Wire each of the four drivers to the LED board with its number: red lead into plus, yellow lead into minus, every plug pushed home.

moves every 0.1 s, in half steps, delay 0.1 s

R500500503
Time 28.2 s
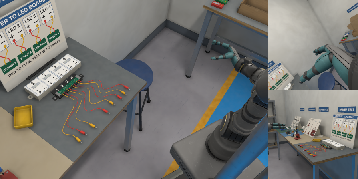C551 R604694462404512525524492597080t513490603i518589604m503590605e613648370

Rm500499500
Ri498500500m500484499
Ri496500500m500463488
Ri496500500m501452468
Ri497500500m502462462
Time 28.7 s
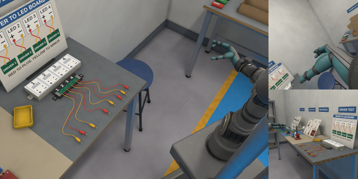C551 R604694462404512525524492597069t513490603i515589604m504555595e613648370

Rm502482471
hold
Rm500498494
Rm500500496
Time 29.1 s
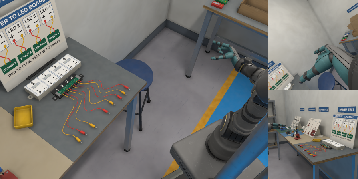C551 R604694462404512525524492597060t513490603i513589604m505537566e613648370

R498500501t500506501i499495501
R496500501t500509500i499490498
Rt500511495i500488494
Rt500513488i500487487
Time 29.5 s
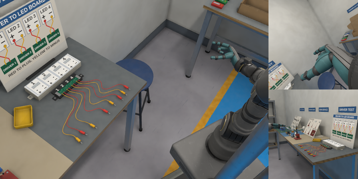C551 R603694462404512525524492597047t513498604i513578603m505537563e613648369

Rt500512487i500489488
Rt500511490i500490492
Rt501511495i501490497
Rt501510498i501490500
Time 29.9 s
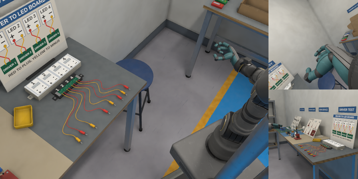C551 R603694462404512525524492597026t513512591i513565591m505537563e613648369

Rt501505499i501495500
Rt500502500i501495500
R500500503i500498500
Ri500498500
Rt500503500
R500500503t500502499i500497499
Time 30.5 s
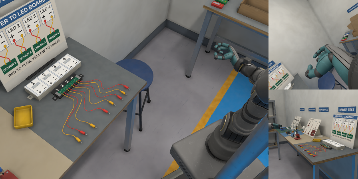C551 R603694462404512525524492597016t514518590i514558591m505537563e613648369

Rt501509497i502491496m500500498
Rt500501500i500499500m500499500
Rt501507498i501495498m500500498
Rt500498501i499505502m500500501 B501500501
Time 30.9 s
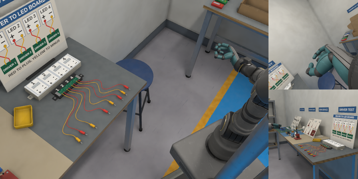C551 R603694463404512525524492597009t514523589i515553590m505536562e613648369

Rt500499501 B507500506
B518500516
B531499527
B543499536
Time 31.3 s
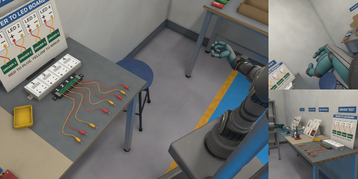C551 R596694467403512520520492598012t514522590i514557591m505537562e609648375

B552500544
B558501550
B563501554
B566501556
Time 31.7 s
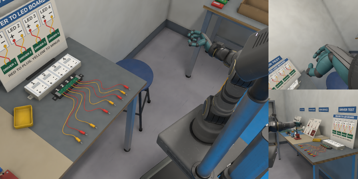C551 R569694483401512506505492600012t514522590i514557591m505537562e595648394

B565501556
B562500554
B556500549
B549500542
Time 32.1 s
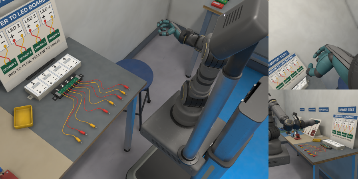C551 R536694497401512490489492599012t514522590i514557591m505537562e577648412

B539500534
B528500525
B516500514
hold
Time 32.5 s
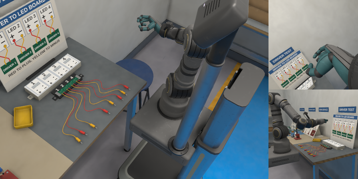C551 R520694500402512483482492598012t514522590i514557591m505537562e568648419

hold
hold
hold
hold
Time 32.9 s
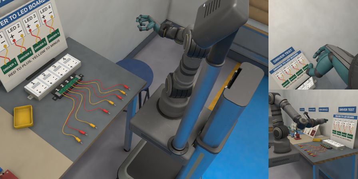C551 R520694500402512483482492598012t514522590i514557591m505537562e567648419

R496500501
R487506498499492496500
R464516492499480490500
R434528482498464480500
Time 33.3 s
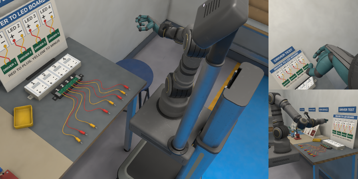C551 R518695499403514479477493597012t514522590i514557591m505537562e567648421

R404544466498446471500
R380558446500430465500
R364572421503412460500
R355582397507398458500
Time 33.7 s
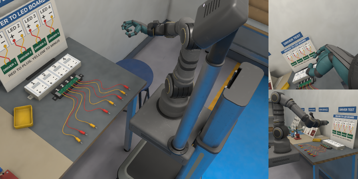C551 R500704490422530445442501582012t514522590i514557591m505537562e565648432

R354592372511388459500
R360596350516380462500
R369598332522376468500
R383596322525374478500e391562582
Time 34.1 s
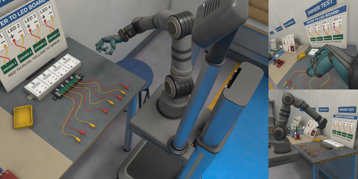C551 R480719469474546415408513536012t514522590i514557591m505537562e557651446

R396590318526378490500e382574566
R408584321525388501500e380582546
R419576326524400510500e382588522
R429570337519414515500e388590504
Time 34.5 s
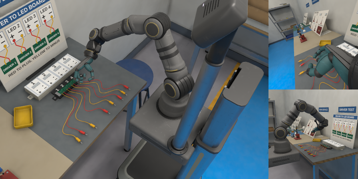C551 R463736435541560431409519463012t514522590i514557591m505537562e532666460

R439562351516426518500e399588488
R448554367512440519500e413582480
R458546387509454518500e430572475
R467538410506468515500e446560474
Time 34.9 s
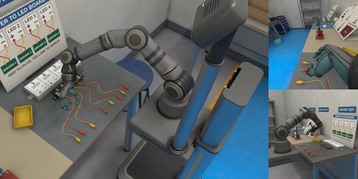C551 R454747412557570456429515431012t514522590i514557591m505537562e516681457

R479528435503478512500e462546478
R488518460502486508500e477530486
R494508481
hold
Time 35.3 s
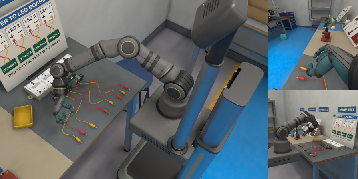C551 R451751403557573464436513424012t514522590i514557591m505537562e511687454

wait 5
R502498501
hold
hold
hold
R507524496
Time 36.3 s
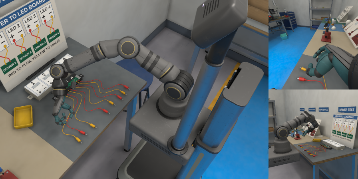C551 R451751403557574464436513424012t514522590i514557591m505537562e511687454

R514550490
R521580486
R523594485
R517584489
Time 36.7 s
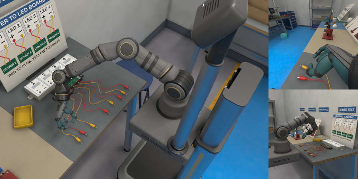C551 R453762401557573464436513424012t514522590i514557591m505537562e510691455

R510564493
R505536496501500502500
hold
R502504501
